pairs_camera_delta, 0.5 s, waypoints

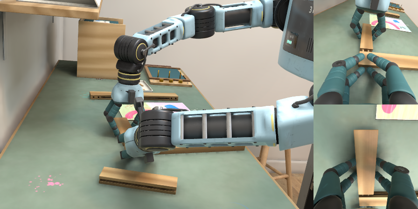R -88 67 993, -10 94 31, 95 0 31, 35, tips 19 -25 130, 19 26 131, -19 26 130, -19 -25 131. L -50 100 864, -24 23 94, 95 -13 27, 4, tips 19 10 131, 19 -10 131, -19 -10 131, -19 10 131. Base. Camera 396, 10 -95 -31

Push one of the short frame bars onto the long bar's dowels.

R: position x=+3 y=+3 z=-9 rotation rx=+0.0 ry=-0.1 rz=+0.0 grip=-14 thumb thumb_x=+0 thumb_y=+29 thumb_z=-13 index index_x=+0 index_y=-44 index_z=-26 middle middle_x=+0 middle_y=-44 middle_z=-25 ring ring_x=+0 ring_y=+43 ring_z=-25 | L: position x=+0 y=+3 z=+2 rotation rx=+0.0 ry=+0.0 rz=-0.3 thumb thumb_x=+0 thumb_y=+0 thumb_z=+0 index index_x=+0 index_y=+0 index_z=+1 middle middle_x=+0 middle_y=-5 middle_z=+2 ring ring_x=+0 ring_y=+0 ring_z=+0 | base forward=+0 left=+0 turn_left=+0.0
